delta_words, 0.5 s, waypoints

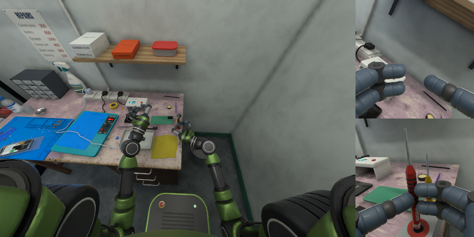R 5 595 439, -41 7 91, 91 2 41, 1, tips 0 -10 130, 12 8 131, -12 8 130. L -212 468 458, -28 2 96, 86 -43 26, 20, tips 0 19 130, 12 -18 131, -12 -18 131. Base. Head 2 52. Camera 1328, 0 78 62, 100 0 0

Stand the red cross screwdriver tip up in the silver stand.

R down 14 tipaway 1 close 1t500504498i500498499m500498499 L right 0 tipaway 0t500501500i500500500m500500500 B500500500 E499500
